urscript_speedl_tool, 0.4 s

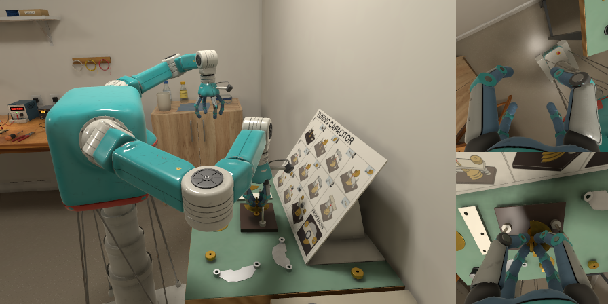R 67 464 739, 0 100 -1, -77 0 -63, 13, tips 0 -14 122, 14 0 122, 0 13 122, -13 0 122. L -84 326 1196, 0 100 0, 46 0 -89, 80, tips 0 46 123, 47 0 124, 0 -47 124, -47 0 124. Base. Camera 1376, -1 39 92, 100 3 0

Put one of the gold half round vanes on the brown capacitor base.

speedl(in_tool([0.000, 0.000, 0.065, 0.00, 0.00, 0.00]), a=5) # right
rq_move(255) # right
set_thumb([0.000, 0.000, 0.000]) # right
set_index([0.000, 0.000, 0.000]) # right
set_middle([0.000, 0.000, -0.002]) # right
set_ring([0.000, 0.000, 0.000]) # right
speedl(in_tool([0.000, 0.000, 0.000, 0.00, 0.00, 0.00]), a=5) # left
rq_move(93) # left
set_thumb([0.000, 0.000, 0.000]) # left
set_index([0.000, 0.000, 0.000]) # left
set_middle([0.000, 0.000, 0.000]) # left
set_ring([0.000, 0.000, 0.000]) # left
set_base([0.000, 0.000, 0.000])
